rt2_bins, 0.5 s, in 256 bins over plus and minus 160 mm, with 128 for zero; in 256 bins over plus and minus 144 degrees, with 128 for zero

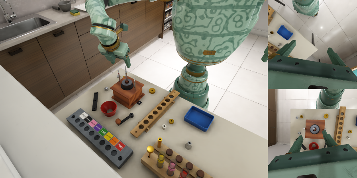R 334 -422 240, -37 12 -92, 30 95 0, 68. L 363 181 308, 0 1 -100, 0 100 1, 110. Base. Camera 917 -271 654, -71 -12 -70, -13 99 -4

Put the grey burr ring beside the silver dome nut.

0 116 135 93 129 130 117 98 128 128 128 128 128 128 0 128 128 128
